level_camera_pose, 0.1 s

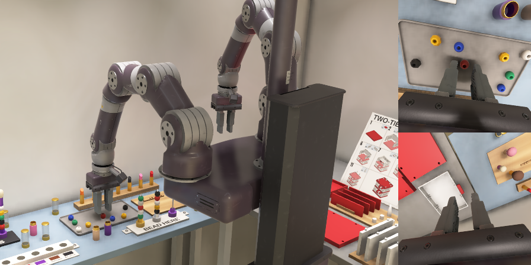R 122 661 1965, 0 100 -1, -93 0 -38, 26. L -261 861 1717, 0 100 0, -79 0 -61, 27. Base. Camera 902, 2 33 94, 100 -5 0
R531665741500600499407500462026 L435715679500600500421500439027 B500500500

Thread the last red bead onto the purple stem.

L435719679500600500421500439027
